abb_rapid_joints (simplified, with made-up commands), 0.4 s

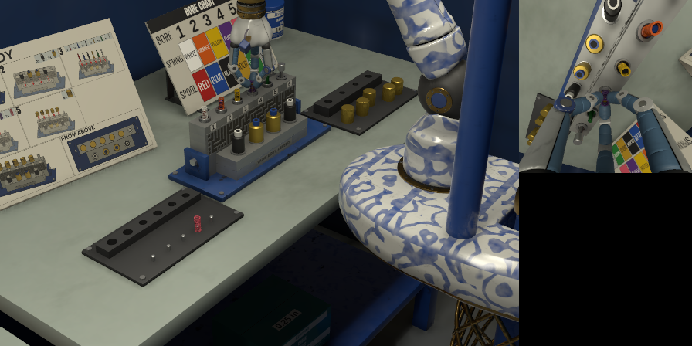R joints -7 26 -11 99 6 55 -7, 525 -15 161, 0 0 -100, 100 1 0, 7, tips 0 -12 146, 10 5 146, -10 5 146. Torso joints 542. Base. Camera -531 1280 938, 54 -67 -52, -78 -62 -1
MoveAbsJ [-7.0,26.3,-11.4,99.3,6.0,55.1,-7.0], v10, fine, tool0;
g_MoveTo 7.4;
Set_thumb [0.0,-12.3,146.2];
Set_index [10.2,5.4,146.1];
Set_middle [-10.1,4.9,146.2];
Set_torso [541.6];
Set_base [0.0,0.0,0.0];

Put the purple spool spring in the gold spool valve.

MoveAbsJ [-7.0,26.4,-11.4,99.4,6.0,54.8,-7.0], v10, fine, tool0;
g_MoveTo 13.1;
Set_thumb [0.0,-16.0,146.5];
Set_index [13.4,6.7,146.5];
Set_middle [-12.3,6.2,146.5];
Set_base [0.0,-0.2,0.0];
